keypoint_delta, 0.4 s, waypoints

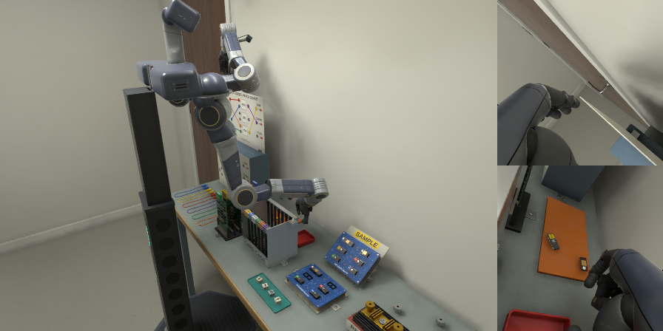R 193 763 1174, -6 100 0, -16 -1 99, 30, tips 16 16 107, 16 78 107, 6 44 74, -10 40 66, -21 39 60. L -100 201 1668, 0 100 0, 19 0 -98, 96, tips 15 12 123, 21 -106 124, 4 -106 125, -13 -107 122, -28 -104 102. Base. Camera 846, -2 39 92, 100 5 0

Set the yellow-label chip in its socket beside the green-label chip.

R458511559537501509492500501t500499500i500500500m500500500r500500500l500500499 L500500500 B500500500
